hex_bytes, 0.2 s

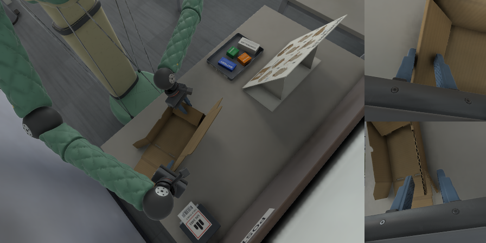R -88 755 115, 16 79 59, 81 23 -53, 40. L -54 856 409, 38 90 -22, -55 3 -83, 32. Base. Camera 929, -8 93 37, 100 9 0

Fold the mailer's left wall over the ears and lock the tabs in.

80B7D580D84E7FB836FC68077FF7FF8007F67FAC0C800800800
